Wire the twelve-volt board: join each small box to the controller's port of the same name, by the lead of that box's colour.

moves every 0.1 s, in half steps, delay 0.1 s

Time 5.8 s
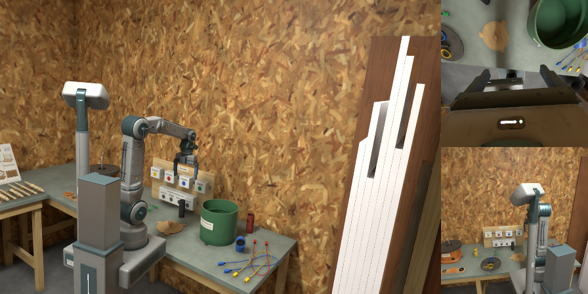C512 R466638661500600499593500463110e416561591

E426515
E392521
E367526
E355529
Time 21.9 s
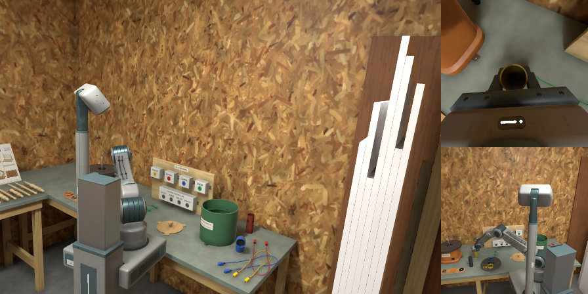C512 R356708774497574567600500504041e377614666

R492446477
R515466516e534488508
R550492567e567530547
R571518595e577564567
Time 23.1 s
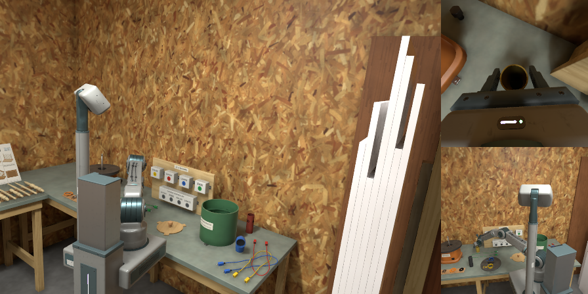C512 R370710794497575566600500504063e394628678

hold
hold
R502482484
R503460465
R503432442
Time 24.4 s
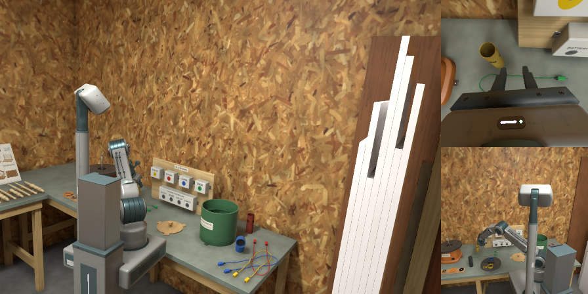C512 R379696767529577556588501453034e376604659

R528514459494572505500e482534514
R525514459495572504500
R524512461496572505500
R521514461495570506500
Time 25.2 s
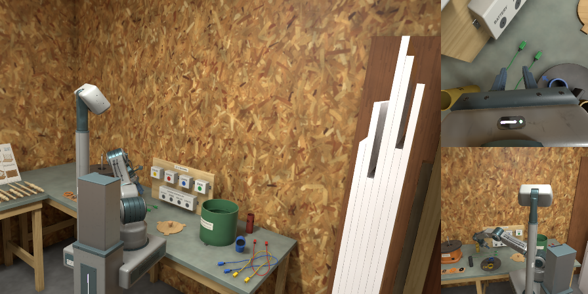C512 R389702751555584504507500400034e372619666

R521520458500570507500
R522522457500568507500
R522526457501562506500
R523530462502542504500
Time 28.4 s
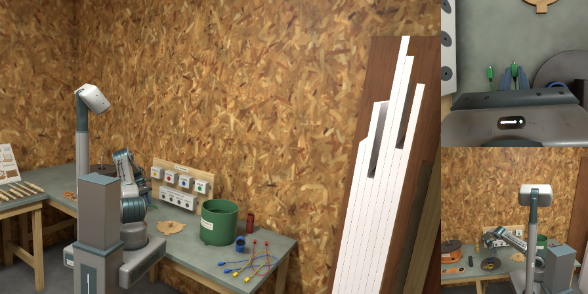C512 R405709731544587477454500411013e379615667

R509376464500468500500
R511376461500462500500
R514378458500458500500
R519382457498454499500
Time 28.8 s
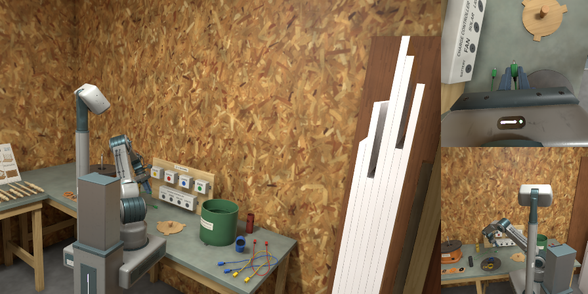C512 R407684724548587490478500402013e380593651

R525386456498454499500
R538396456498452499500
R552406454500452500500
R571422451500452500500
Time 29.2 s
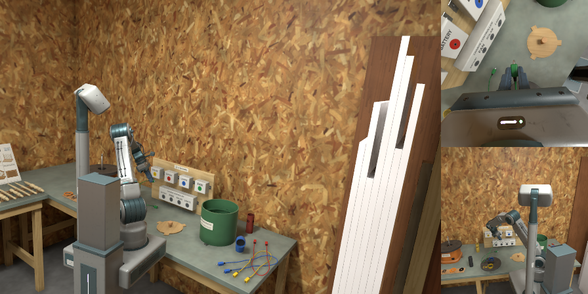C512 R412665716550587504508500400013e387579636

R582444454500452500500
R578496476500450500500
R562548501500450500500
R532590531500452497500
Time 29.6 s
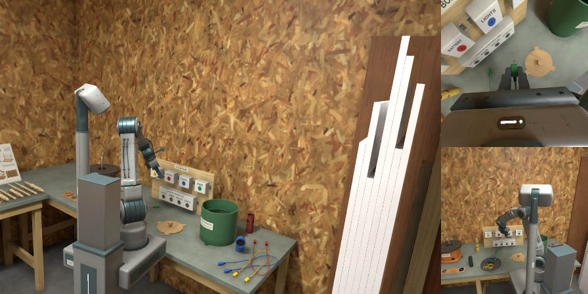C512 R428660709544587522545500411013e402567619

R506608549501454498500
R490616557500456500500
R486616562502458501500
R486616566502460501500
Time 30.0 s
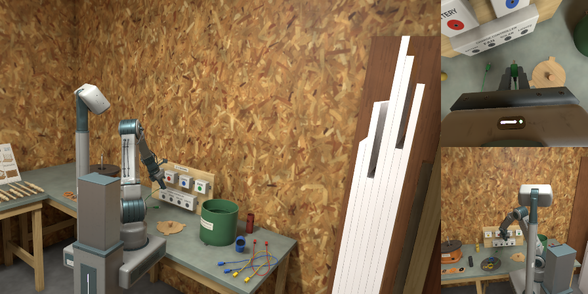C512 R429680718537587533568499427013e400571629

R486616569502466501500
R490608570500474500500
R496592569500482500500
R504566558
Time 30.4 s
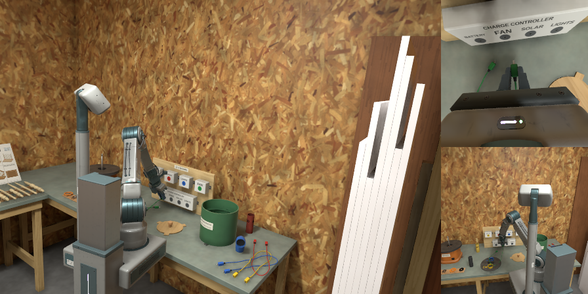C512 R426702732528587540582499443013e398583648

R511542546
R508520526
hold
hold
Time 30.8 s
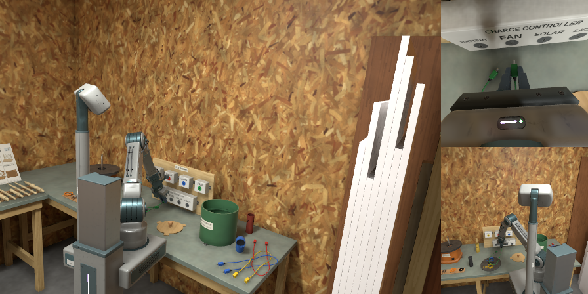C512 R428710739527587541584500445013e399592658

hold
hold
R510500517
R519500531
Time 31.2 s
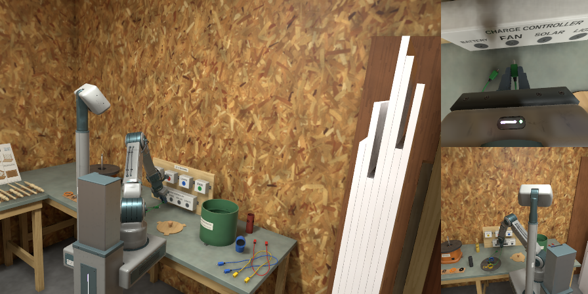C512 R428710740527587541584500445013e400593658

R524502538
R522500531
R518498526
R517500525
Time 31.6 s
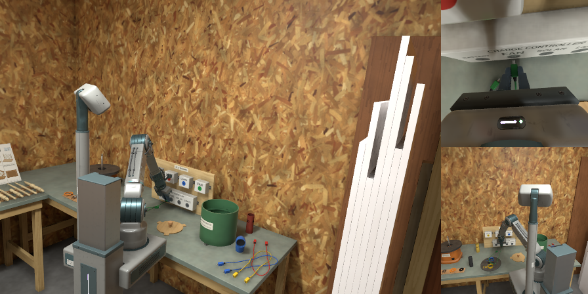C512 R432710746527587541583500445013e404595661

R517500527
R519498529
R517498528503498500500
R510498520
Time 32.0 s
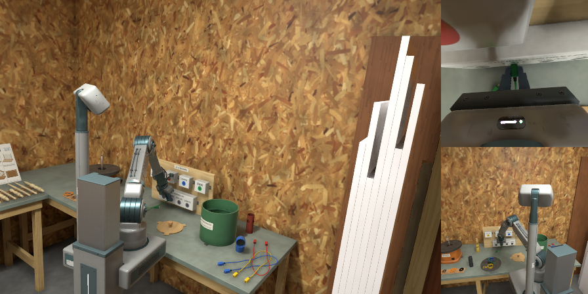C512 R434710749527588539584499445013e409597664

R502498507
R495498496
R495498494
hold
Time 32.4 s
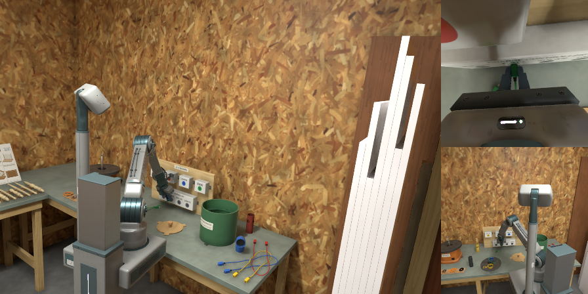C512 R434710749527587541584500445013e408597663

R496498495
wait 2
R497498498500500500520
R497498500
hold
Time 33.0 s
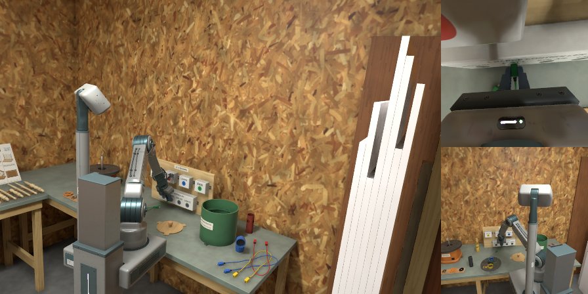C512 R434710749527587542584500445018e407596663

R502498501
hold
hold
R500500500
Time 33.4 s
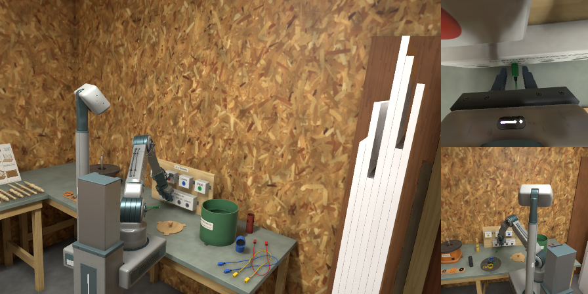C512 R434710749527587542584500446033e407596663

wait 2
R489478492500500500506e501482486
R474454485501498498512e494466471
R442434494504490498500e481458461
R414434509505478496506
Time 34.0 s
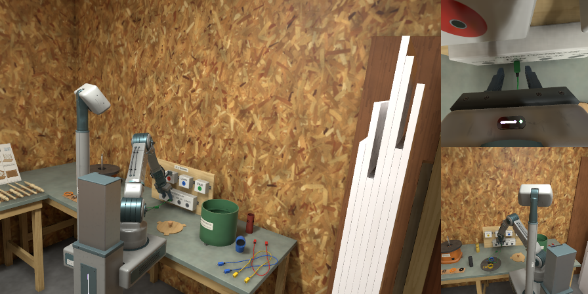C512 R429702748526586543585500448045e405591658

R392444532509468494500
R384458546512464494506
R378472557514460495500
R379480562514458495505
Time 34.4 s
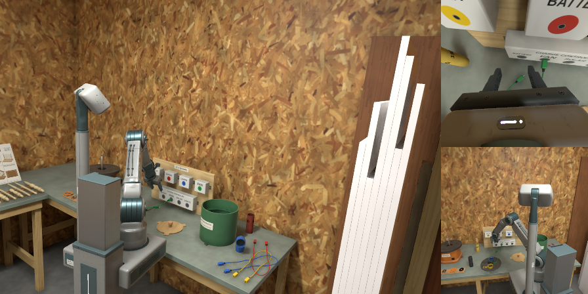C512 R409694755519582553594500466057e400589655

R381482564514456498500
R380484565514460498500
R384488566513466500500
R392496565510472500500
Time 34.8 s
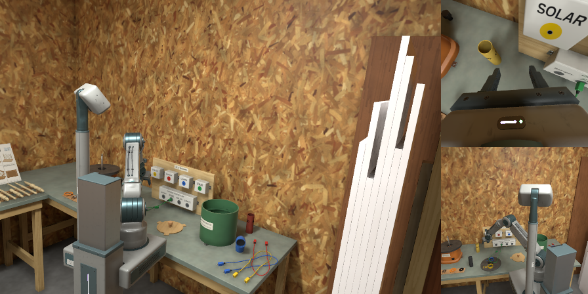C512 R382690769502576565600500497062e394595660

R424508556
R455516544
R479514525
R496506509502500501500
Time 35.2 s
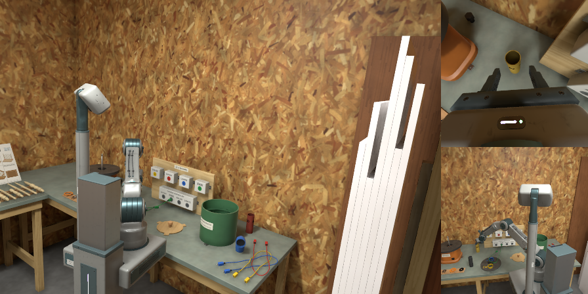C512 R370692778498575566600500504062e393602665

hold
hold
R500500500
R500508507
R499522519
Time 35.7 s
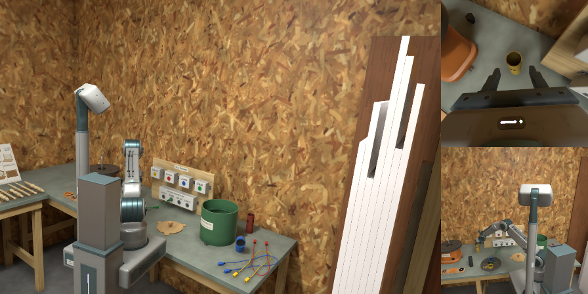C512 R370693778497574567600500504062e392604666

R498542533
R497556545
R498558550
R499554549
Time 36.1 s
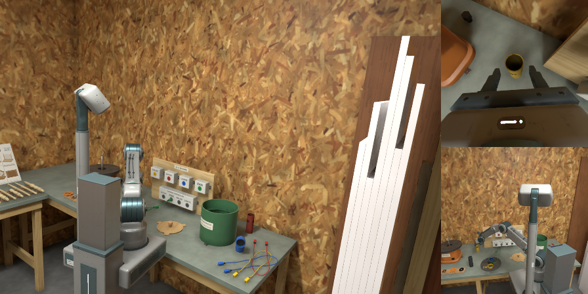C512 R370701786498574567600500504062e393616673

R499542539
R498528526
R499514514
hold
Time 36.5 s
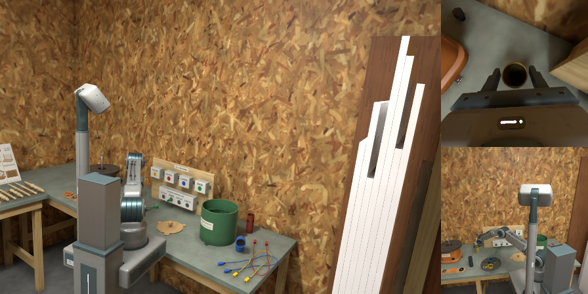C512 R369709792498574567600500503062e393626677

hold
R500500500
R500500500500498500497
hold
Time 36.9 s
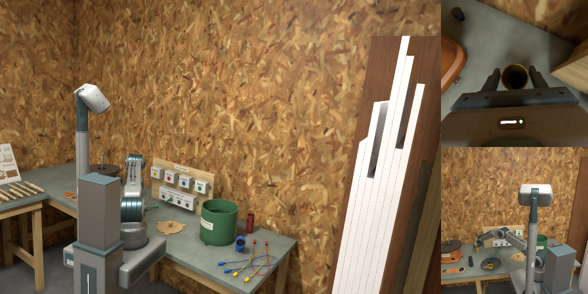C512 R369710793498574567600500504062e393627678

R502498501500500500497
hold
R500500500500500500497
hold
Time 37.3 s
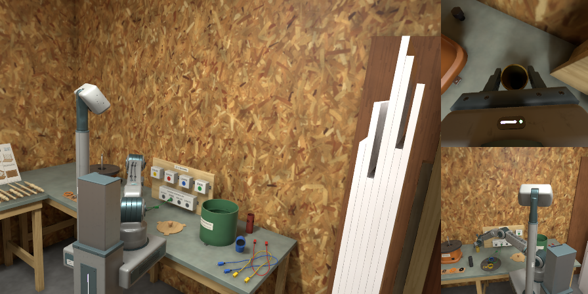C512 R369710793497574567600500504056e394627678

R500500500500500500497
hold
R500500500500500500497
hold
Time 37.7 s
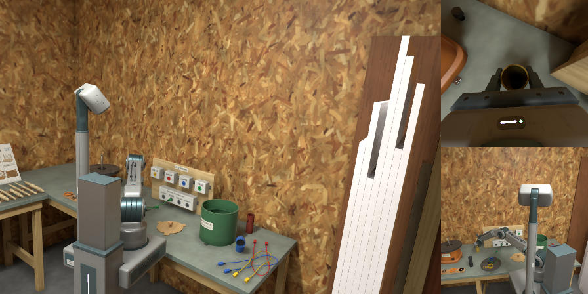C512 R369710793497574567600500504047e394627678

R501498498500500500497
hold
R500500500500500500497
R500500500
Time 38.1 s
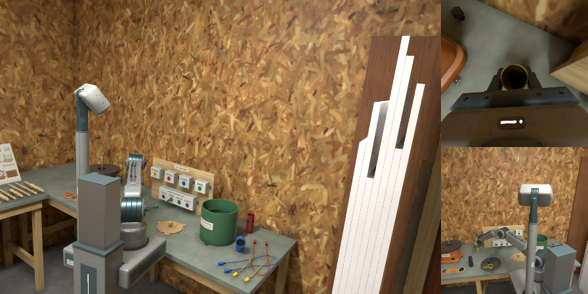C512 R369710793497574567600500504041e394627678

R500500500500500500497
hold
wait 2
R496480495
R490458487
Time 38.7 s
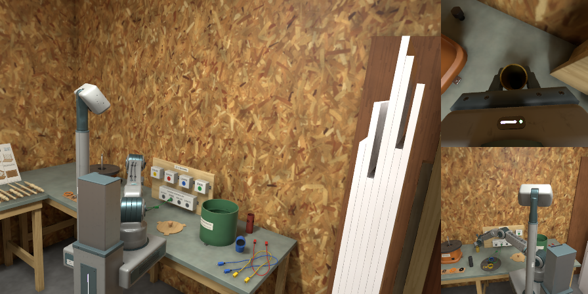C512 R369710793497574567600500504041e394627678

R475444464e490440473
R460450440
R441470419
R435492412
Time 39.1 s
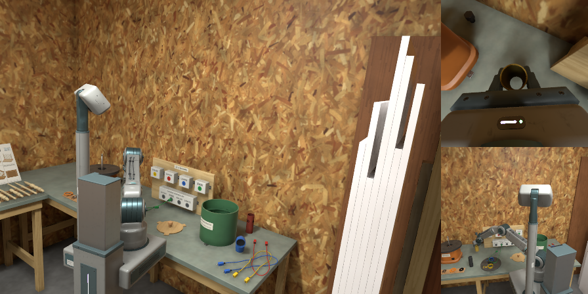C512 R363700785497574567600500504041e391617673

R455532439
R482556477
R498560499
R499540502500500500522
